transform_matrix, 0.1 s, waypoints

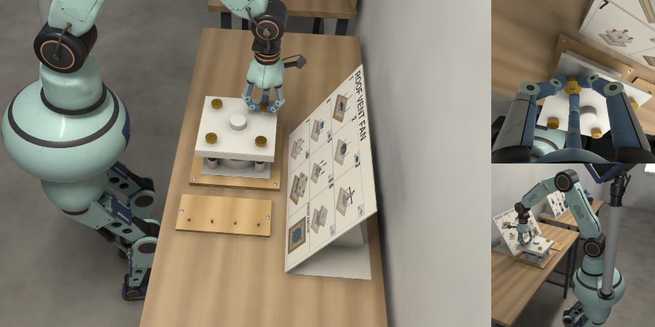R 430 -164 132, -1 0 -100, -40 -91 1, 20, tips 0 -19 146, 16 7 146, -15 11 146. Base. Camera 160 -1111 1071, 15 62 -77, 98 -22 1
matrix: 0.915 -0.404 -0.013 0.430 -0.404 -0.915 -0.003 -0.164 -0.011 0.008 -1.000 0.132; gripper: 0.020; thumb: 0.000 -0.019 0.146; index: 0.016 0.007 0.146; middle: -0.015 0.011 0.146
base: 0.000 0.000 0.000

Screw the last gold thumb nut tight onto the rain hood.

matrix: 0.880 -0.474 -0.007 0.431 -0.474 -0.880 -0.004 -0.164 -0.004 0.007 -1.000 0.132; gripper: 0.006; thumb: 0.000 0.002 0.135; index: -0.008 -0.003 0.132; middle: 0.005 -0.011 0.130
